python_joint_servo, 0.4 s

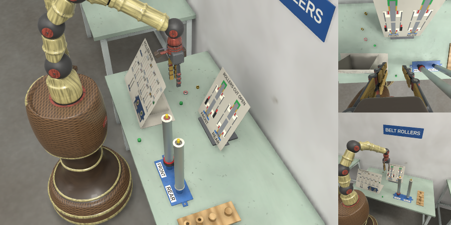R joints -3 6 23 90 -1 60 -26, 589 24 352, 1 -1 -100, 48 -88 1, 48. Torso joints 167. Base. Camera 805 -1279 1539, -13 67 -73, 99 16 -3
arm.servo_j([-0.046, 0.111, 0.395, 1.569, -0.011, 1.052, -0.447])
arm.gripper.move(0.048)
torso.move(0.167)
base.move(0.000, 0.000, 0.000)

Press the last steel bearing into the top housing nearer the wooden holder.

arm.servo_j([-0.190, 0.170, 0.454, 1.580, -0.004, 0.923, -0.306])
